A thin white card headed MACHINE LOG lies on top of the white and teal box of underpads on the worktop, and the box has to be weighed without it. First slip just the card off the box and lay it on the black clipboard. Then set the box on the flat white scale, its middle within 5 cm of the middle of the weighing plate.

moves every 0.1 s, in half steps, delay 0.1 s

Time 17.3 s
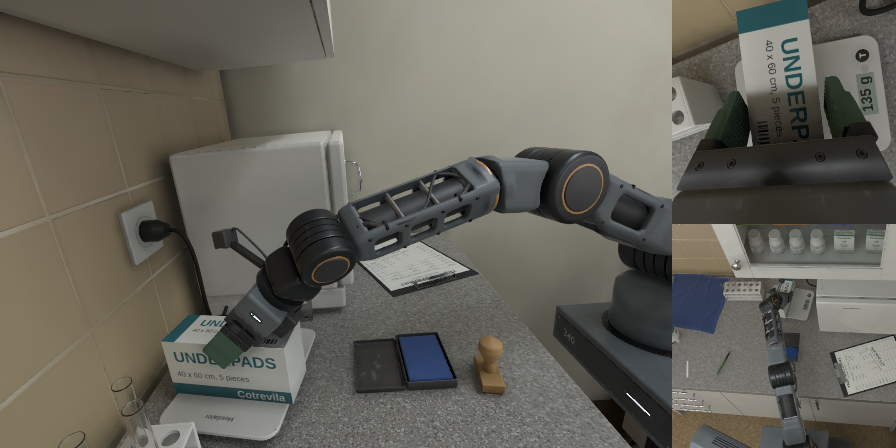C518 R457572351429569514520500598076e574528366

R514486496
R530468493
R547450490
R560436490
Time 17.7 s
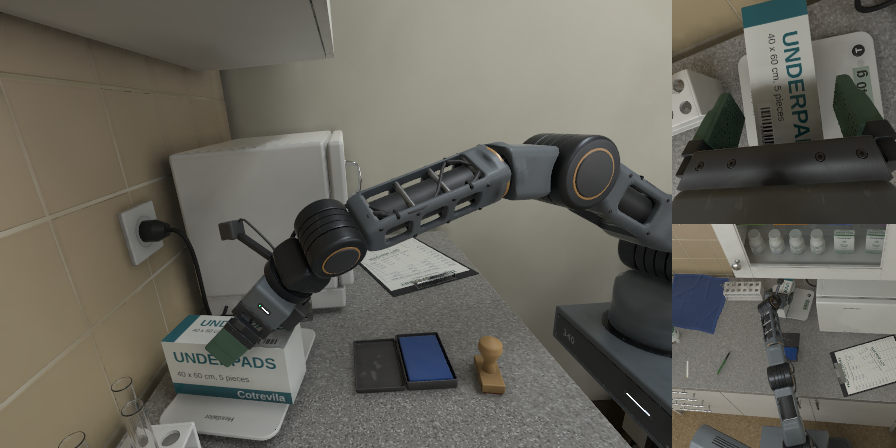C518 R463566350429569514520500598094e579520366

R567422489
R565418488
R556422489
R543438491
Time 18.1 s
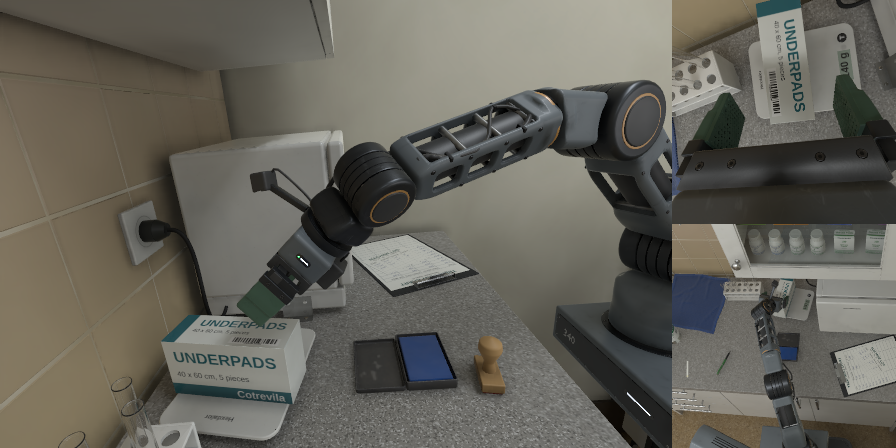C518 R476549347429569514520500598094e592506367

R527458494
R513478498
hold
hold
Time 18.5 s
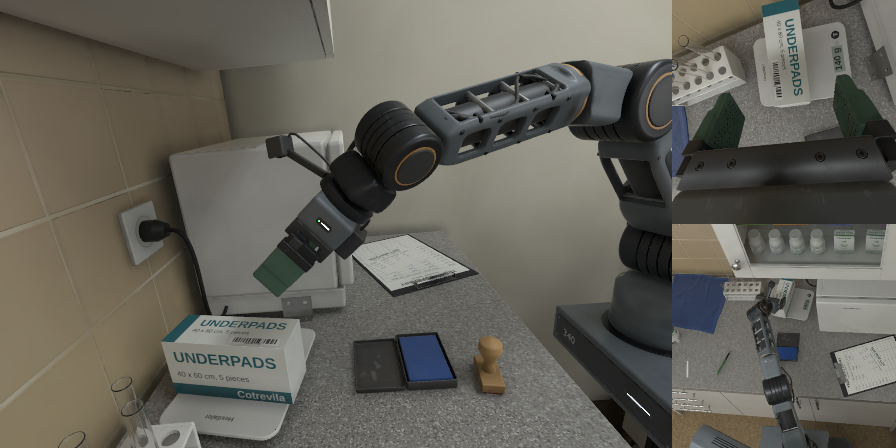C518 R480543347429569514520500598094e595503368

hold
hold
hold
hold
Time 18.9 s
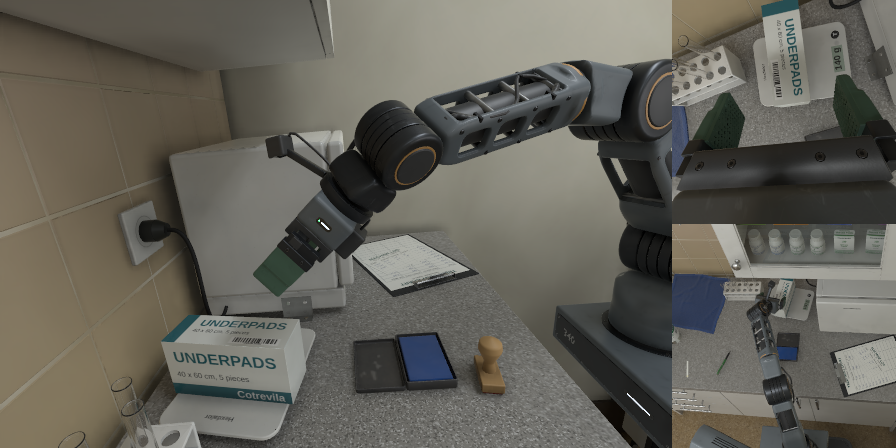C518 R480543347429569514520500598094e595504368

hold
hold
hold
hold
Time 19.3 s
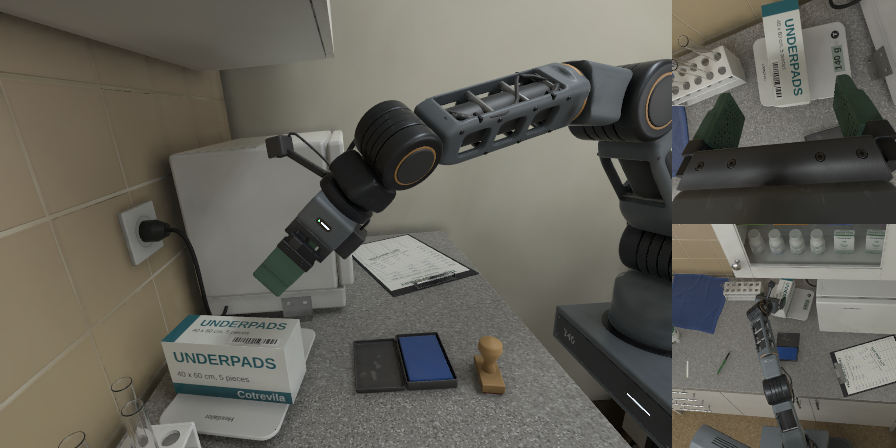C518 R480543347429569514520500598094e595504368

done
